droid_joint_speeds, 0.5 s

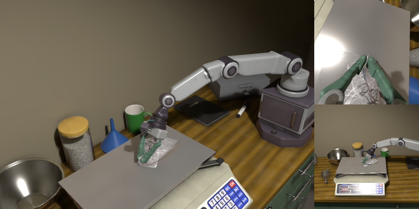R joints 21 76 37 22 35 -35, 669 -202 152, 59 1 -81, 0 -100 -1, 2. Camera 1148 411 844, -57 -63 -52, -72 69 -4

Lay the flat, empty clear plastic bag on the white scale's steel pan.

[0.00, 0.04, -0.05, 0.00, 0.01, 0.01, 0.64]
